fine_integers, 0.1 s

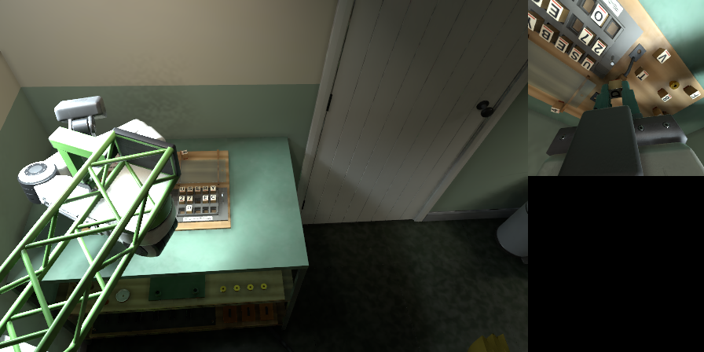R 660 190 128, 0 0 -100, -96 27 0, 23. Base. Camera -30 -364 1266, 59 14 -79, 31 -95 6
65981,18993,12764,18921,-25021,-35,2281,0,0,0

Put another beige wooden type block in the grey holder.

67317,13388,13277,22715,-21649,-41,0,-12,17,3
